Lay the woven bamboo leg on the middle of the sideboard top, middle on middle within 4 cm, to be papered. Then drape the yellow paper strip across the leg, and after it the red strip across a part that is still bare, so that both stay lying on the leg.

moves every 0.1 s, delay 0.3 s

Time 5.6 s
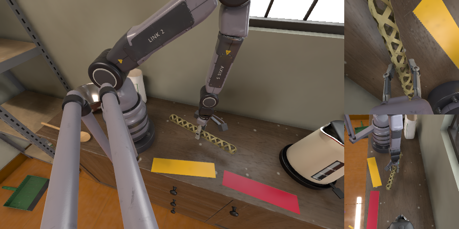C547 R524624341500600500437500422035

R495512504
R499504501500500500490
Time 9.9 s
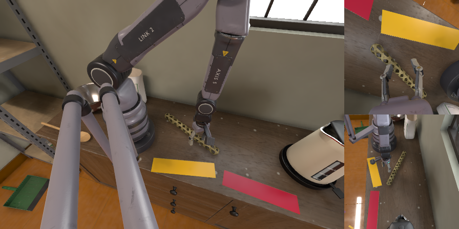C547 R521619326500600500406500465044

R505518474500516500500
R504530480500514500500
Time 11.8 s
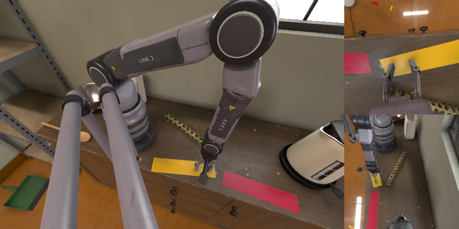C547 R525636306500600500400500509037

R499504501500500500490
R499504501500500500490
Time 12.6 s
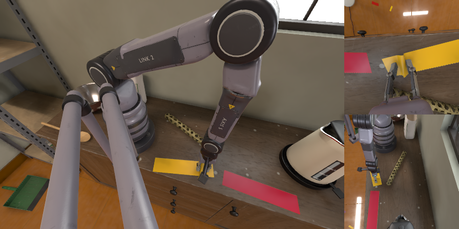C547 R525635306500600500400500509020

R500494501500500500495
R500486501
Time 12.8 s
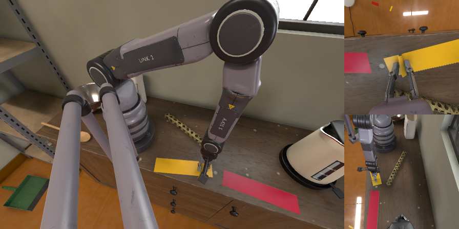C547 R525635306500600500400500509011

R500478500
R500473500
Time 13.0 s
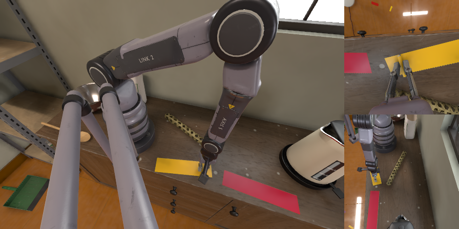C547 R525635306500600500400500509007

R499476500
R500483500500500499500
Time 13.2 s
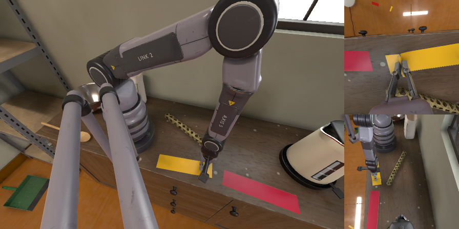C547 R525632307499600500400499509003

R500491500
R500497500500500500500
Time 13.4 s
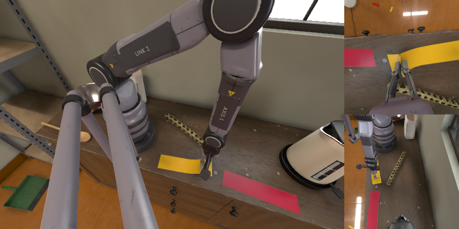C547 R525626307500600500400499509003

hold
hold
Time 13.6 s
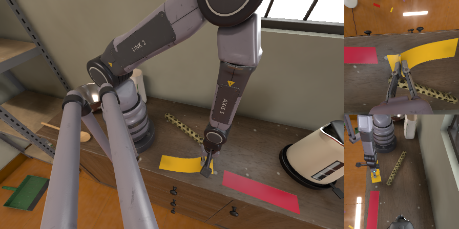C547 R525623307500600500400500509002

hold
hold
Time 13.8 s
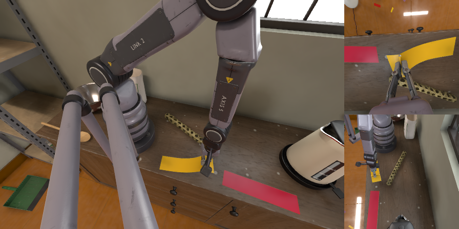C547 R525622307500600500400500509002

hold
R500492506500497500500
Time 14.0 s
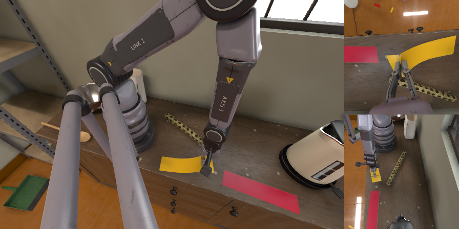C547 R525622307500600500400500509002

R501484514500493500500
R501475522500488500500
R501470529500484500500
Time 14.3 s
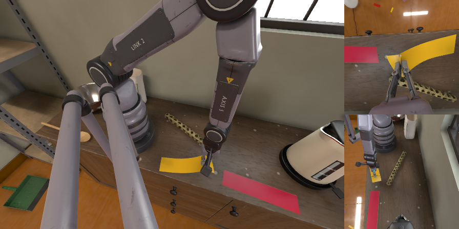C547 R525622307500600500400500509002

R501473532500483500500
R500479534500483500500
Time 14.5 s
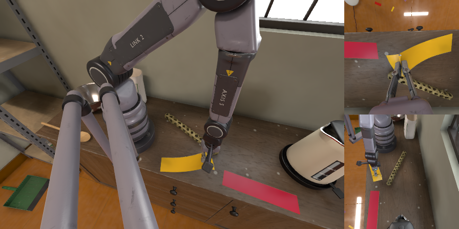C547 R525618309500600500400500504002

R498488534500483500500
R497495535500483500500
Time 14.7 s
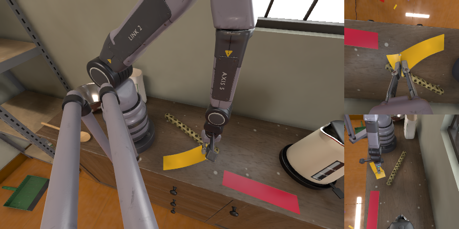C547 R525612315500600500400500492002

R496499535500483500500
R494500535500483500500
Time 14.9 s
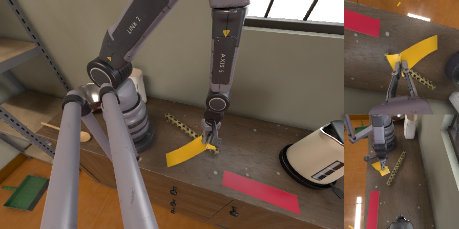C547 R525607323500600500402500479002

R492500534500483500500
R492501534500483500500
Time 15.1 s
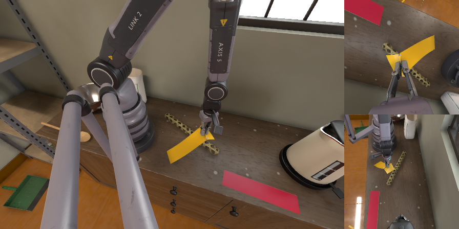C547 R525606330500600500406500467002

R494504534501483500500
R497510534500485501500
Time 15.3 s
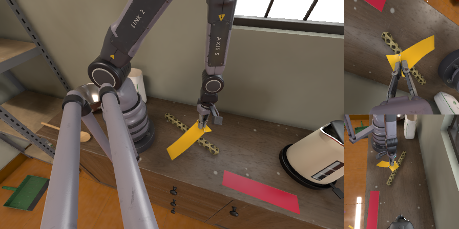C547 R523606338500600500411500455002

R505519529500489501500
R512527523500494500500
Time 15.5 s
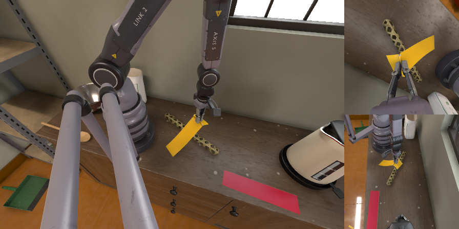C547 R522606345501600500418500443002

R513531516
R511531511500499499500
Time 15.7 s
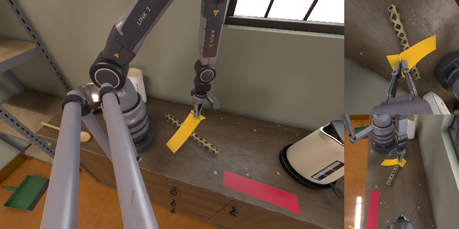C547 R521608353500600500425500434002

R508528507
R506524505
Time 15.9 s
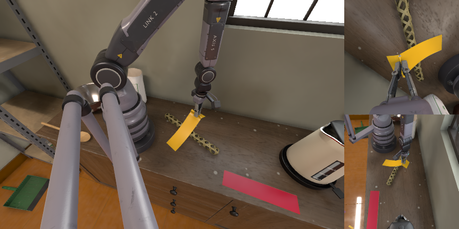C547 R523614358500600500428500430002

R503516503
R501508501
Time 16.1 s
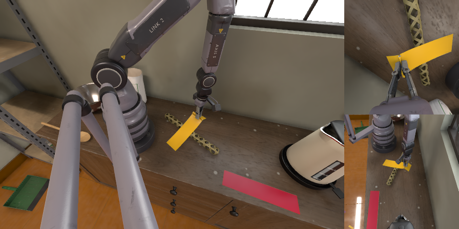C547 R526620361500600500429500430002

R501503500
hold
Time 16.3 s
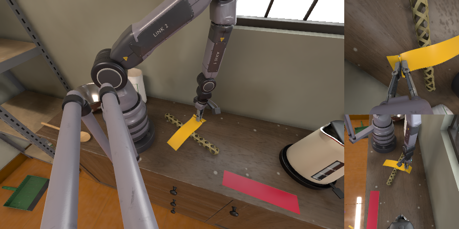C547 R527626362500600500429500429002

hold
R500500500500500500522
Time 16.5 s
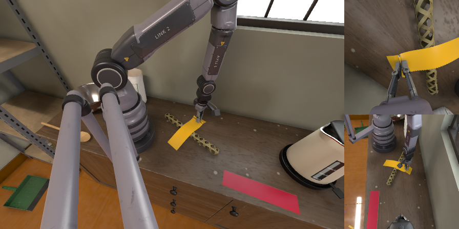C547 R527628362500600500429500430002

hold
hold
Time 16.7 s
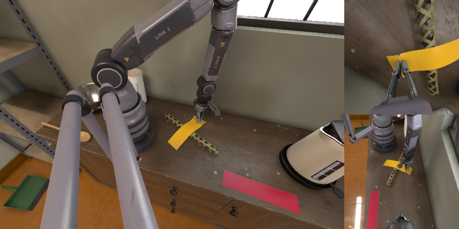C547 R528628362500600500429500430002

hold
hold
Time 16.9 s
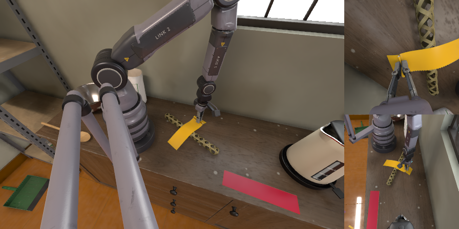C547 R528628362500600500429500430004

hold
hold
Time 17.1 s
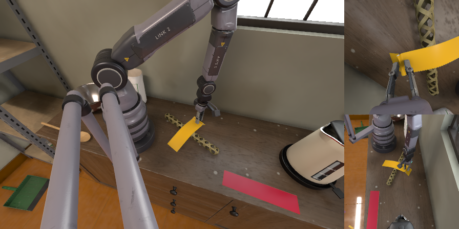C547 R528628362500600500429500430018

hold
R500488500
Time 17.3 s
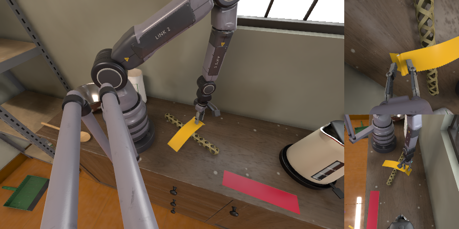C547 R528628362500600500429500430024

R501476498500501500500
R505472487500506500500
R510475475500511501503
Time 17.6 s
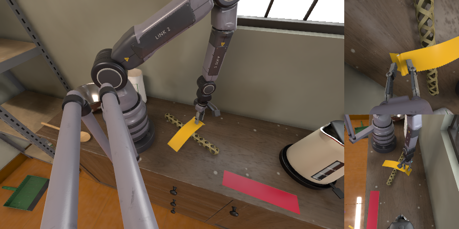C547 R528628362500600500429500430024

R514486465500515501500
R516497460500518500505
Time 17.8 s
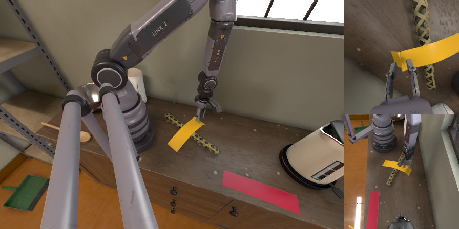C547 R528621361501600500428500431024

R517501458500519500500
R517501457500519500500
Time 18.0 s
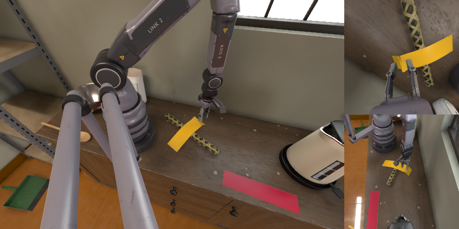C547 R531617355500600500421500438025

R517502457500519500500
R517502458500519500503
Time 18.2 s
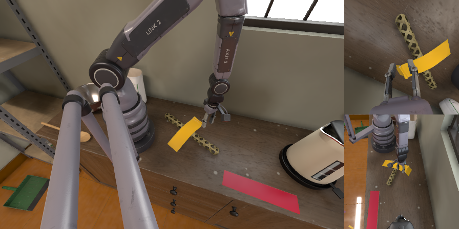C547 R534617346500600500413500450029

R517501458500519500500
R517501458499518500500
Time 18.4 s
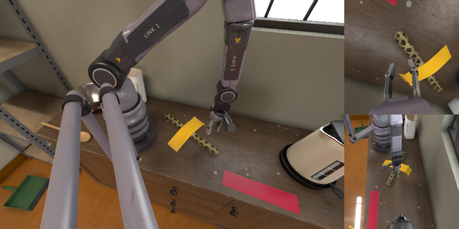C547 R538617336500600500407500463029

R517502458499518500500
R517502458500519500503
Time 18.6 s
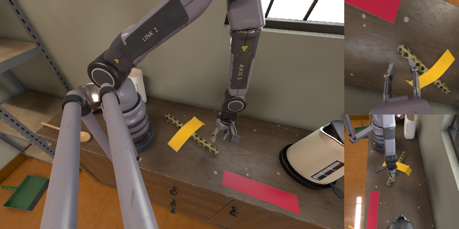C547 R542617327500600501403500477032

R517503458500519500500
R516506460500518499500
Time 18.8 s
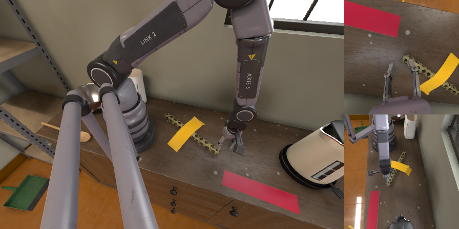C547 R546617318500600500400500491032

R514516467500517499500
R511528475500516500500
